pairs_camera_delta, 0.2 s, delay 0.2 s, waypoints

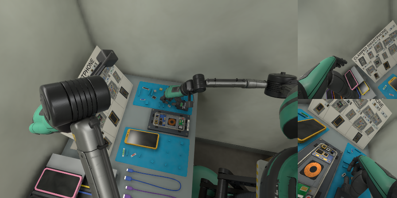R 111 27 874, 0 56 83, -95 -25 17, 7, tips 17 31 106, 18 63 108, 7 43 75, -10 40 66, -22 39 60. L -178 66 394, 1 55 83, 94 29 -20, 96, tips 15 12 123, 21 -106 124, 4 -106 125, -13 -107 122, -28 -104 102. Base. Camera 1617, -1 -55 -84

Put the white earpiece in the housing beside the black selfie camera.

R: position x=+2 y=-3 z=-2 rotation rx=+0.3 ry=+13.9 rz=+21.0 grip=+1 thumb thumb_x=+0 thumb_y=+0 thumb_z=+0 index index_x=+0 index_y=+0 index_z=+0 middle middle_x=+0 middle_y=+0 middle_z=+0 ring ring_x=+0 ring_y=+0 ring_z=+0 little little_x=+0 little_y=+0 little_z=+0 | L: position x=+0 y=+0 z=+0 rotation rx=+0.1 ry=-0.1 rz=+0.1 | base forward=+0 left=+0 turn_left=+0.0
